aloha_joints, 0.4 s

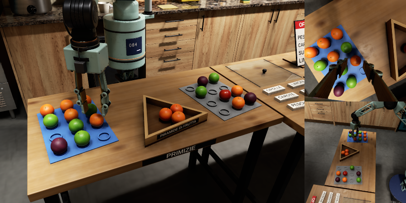R joints 36 56 74 0 50 10, 803 -552 89, 0 1 -100, 72 69 0, 67. Torso joints 149. Base. Camera 1545 -790 591, -70 47 -53, 55 84 2
[0.621, 0.983, 1.299, 0.007, 0.864, 0.179, 0.38, 0.149, 0.000, 0.000, 0.000]

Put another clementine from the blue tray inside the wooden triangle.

[0.617, 1.001, 1.307, -0.002, 0.832, 0.190, 0.38, 0.149, 0.000, 0.000, 0.000]
